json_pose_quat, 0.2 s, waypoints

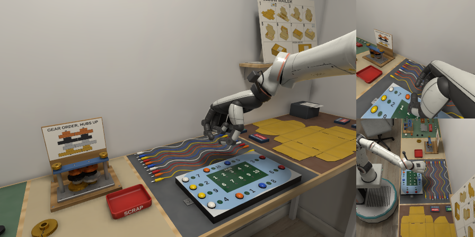R 589 -87 125, -5 39 -92, 99 14 1, 9, tips 25 45 155, 25 88 157, 9 62 105, -14 57 94, -30 55 85. Base. Camera 91 312 419, 84 -45 -31, -48 -88 -3
{"arm": {"position": [0.589, -0.087, 0.125], "rotation": [0.149, -0.641, -0.741, -0.134], "gripper": 0.009, "thumb": [0.025, 0.045, 0.155], "index": [0.025, 0.088, 0.157], "middle": [0.009, 0.062, 0.105], "ring": [-0.014, 0.057, 0.094], "little": [-0.030, 0.055, 0.085]}, "base": [0.000, 0.000, 0.000]}

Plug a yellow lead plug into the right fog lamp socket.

{"arm": {"position": [0.589, -0.087, 0.108], "thumb": [0.025, 0.045, 0.154], "middle": [0.009, 0.062, 0.106], "ring": [-0.014, 0.057, 0.093]}}
